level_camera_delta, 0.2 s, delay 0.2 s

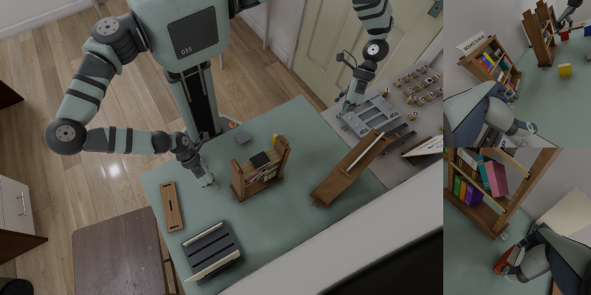R -106 834 301, 18 98 9, 47 0 -88, 25, tips 13 12 104, 12 61 105, 5 38 53, -8 36 47. L 341 749 524, -30 95 3, 13 1 99, 38, tips 12 -4 105, 12 -73 105, 6 -36 62, -8 -34 55. Base. Camera 891, -8 89 46, 100 9 0

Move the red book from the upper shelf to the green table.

R501508498501499499485t499514498i502487497m500500500r500500500 L500500500500500500501t500500500i500500500m500500500r500500499 B500500500
